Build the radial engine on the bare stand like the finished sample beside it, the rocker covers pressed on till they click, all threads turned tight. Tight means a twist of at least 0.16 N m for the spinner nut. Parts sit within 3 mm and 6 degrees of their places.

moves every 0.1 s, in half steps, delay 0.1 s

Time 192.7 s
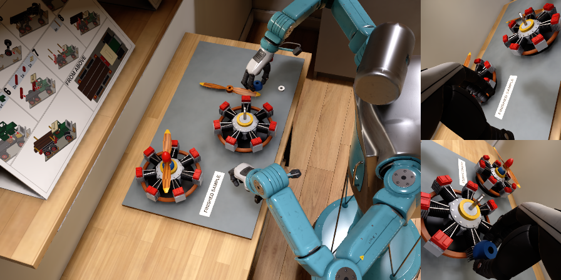C554 R516818532500600500416500445030t515524624i521569625m504570625e586779601 L503805423500600499559499419063t515492624i521414625m504414626e552794353

R450454392
R458476405
R471508434
R486524465
R494516488
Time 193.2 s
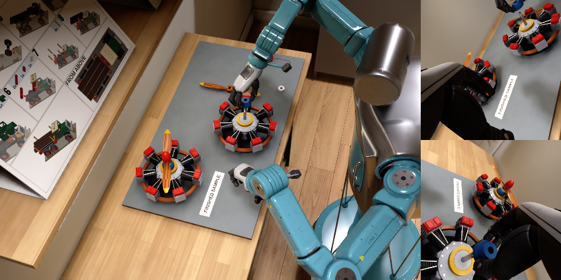C554 R505813509500600500416500445030t515524624i521569625m504570625e561770586 L503805423500600499559499419063t515492624i521414625m504414626e552794353

hold
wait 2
R502502501
R502508501
R499512502
R499512502
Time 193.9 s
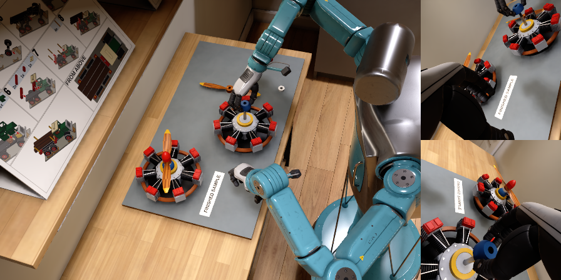C554 R505815509500600499416500445030t515524624i521569625m504570625e561771586 L503805423500600499559500419063t515492624i521414625m504414626e552794353

R500510500
R500512500t500515496i499491498m501494498
R500512500
R500512500e502498501
R500510500
